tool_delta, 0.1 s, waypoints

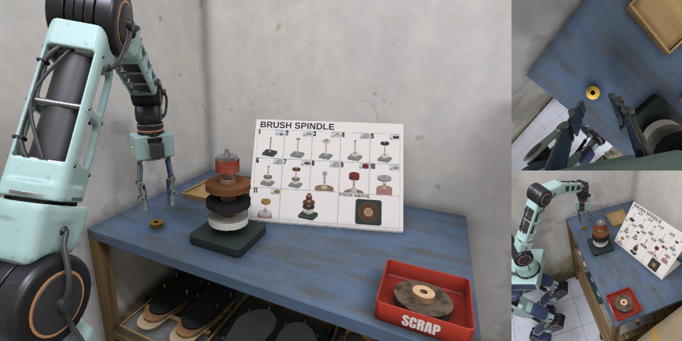R -258 361 834, 1 100 -1, 86 0 52, 55. Base. Camera 443, 0 31 95, 100 0 0

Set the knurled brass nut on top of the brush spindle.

R509493526500501490500 B500500500
